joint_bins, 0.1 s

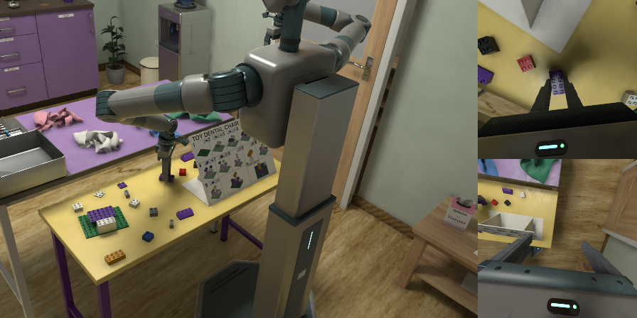R joints 106 76 -89 124 -78 101 -131, 444 -421 465, 0 0 -100, 0 -100 0, 128. L joints 70 28 -116 98 63 -59 -58, 505 138 24, 0 0 -100, -64 77 0, 30. Torso joints 823. Base. Camera -763 1055 1134, 57 -62 -54, -69 -72 9

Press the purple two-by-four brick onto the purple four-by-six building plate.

128 128 128 128 128 128 128 255 129 134 129 133 127 127 141 0 128 128 128 128
